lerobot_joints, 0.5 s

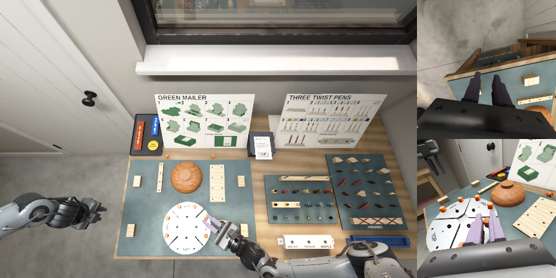R joints 13 34 -111 89 49 3 -151, 195 4 960, 55 76 -34, 81 -59 -1, 15. L joints 25 82 -80 113 -39 -25 -6, 219 431 991, 0 0 -100, 92 -40 0, 27. Torso joints 785. Base. Head 0 69. Camera 216 0 1812, 36 0 -93, 0 -100 0
{"right_j1.pos": 13.2, "right_j2.pos": 33.9, "right_j3.pos": -111.3, "right_j4.pos": 89.5, "right_j5.pos": 48.6, "right_j6.pos": 2.8, "right_j7.pos": -150.5, "right_grip.pos": 16, "left_j1.pos": 24.8, "left_j2.pos": 82.5, "left_j3.pos": -79.6, "left_j4.pos": 112.6, "left_j5.pos": -39.1, "left_j6.pos": -24.8, "left_j7.pos": -6.2, "left_grip.pos": 28, "t1.pos": 785.3, "forward.pos": 0.0, "left.pos": 0.0, "turn_left.pos": 0.0, "pan.pos": 0.0, "tilt.pos": 68.7}

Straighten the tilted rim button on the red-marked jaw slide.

{"right_j1.pos": 12.6, "right_j2.pos": 33.1, "right_j3.pos": -111.0, "right_j4.pos": 86.9, "right_j5.pos": 48.8, "right_j6.pos": 4.4, "right_j7.pos": -149.4, "right_grip.pos": 0, "left_j1.pos": 24.8, "left_j2.pos": 82.5, "left_j3.pos": -79.6, "left_j4.pos": 112.6, "left_j5.pos": -39.1, "left_j6.pos": -24.8, "left_j7.pos": -6.2, "left_grip.pos": 28, "t1.pos": 785.3, "forward.pos": 0.0, "left.pos": 0.0, "turn_left.pos": 0.0, "pan.pos": 0.1, "tilt.pos": 68.7}
